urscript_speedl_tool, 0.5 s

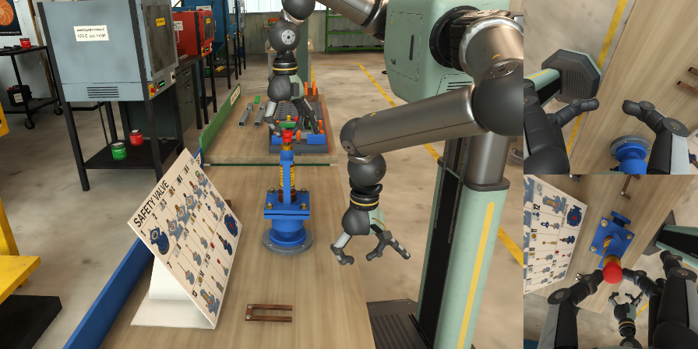R 51 318 991, 0 100 0, 91 0 42, 22, tips 0 -18 143, 23 78 145, 0 22 144, -23 78 145. L 203 559 754, 0 100 0, -97 0 -24, 30, tips 0 25 129, 23 -102 129, 0 -23 131, -23 -102 129. Base. Camera 1434, -2 40 91, 100 4 0

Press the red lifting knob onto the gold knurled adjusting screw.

speedl(in_tool([0.000, 0.000, -0.012, 0.00, 0.00, 0.00]), a=5) # right
rq_move(239) # right
set_thumb([0.000, -0.016, 0.013]) # right
set_index([0.000, 0.000, 0.000]) # right
set_middle([0.000, 0.021, 0.025]) # right
set_ring([0.000, 0.000, 0.000]) # right
speedl(in_tool([0.000, 0.000, 0.000, 0.00, 0.00, 0.00]), a=5) # left
rq_move(194) # left
set_thumb([0.000, 0.000, 0.000]) # left
set_index([0.000, 0.000, 0.000]) # left
set_middle([0.000, 0.000, 0.000]) # left
set_ring([0.000, 0.000, 0.000]) # left
set_base([0.000, 0.000, 0.000])
